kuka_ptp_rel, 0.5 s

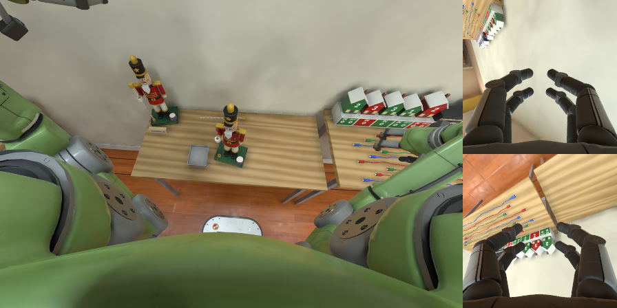R joints 49 -29 88 80 79 -159 -37, 367 -478 459, 36 -16 -92, 43 90 1, 54, tips 18 -35 147, 18 35 147, -18 35 147, -18 -35 147. L joints 49 8 96 68 137 -136 -59, 425 230 825, 74 -61 -30, 67 71 20, 22, tips 18 19 146, 18 -19 147, -18 -19 146, -18 19 147. Torso joints 826. Base. Camera 84 -3 931, 43 4 -90, 8 -100 0

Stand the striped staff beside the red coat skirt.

R: PTP_REL {A1 1.08, A2 0.09, A3 -0.06, A4 -0.16, A5 0.68, A6 0.03, A7 -0.62}
R: GRIP(55.3)
L: PTP_REL {A1 0.01, A2 -0.41, A3 0.75, A4 0.66, A5 0.30, A6 -0.08, A7 0.82}
L: GRIP(22.3)
SET_base({forward 98.5, left 85.0, turn_left 0.01})
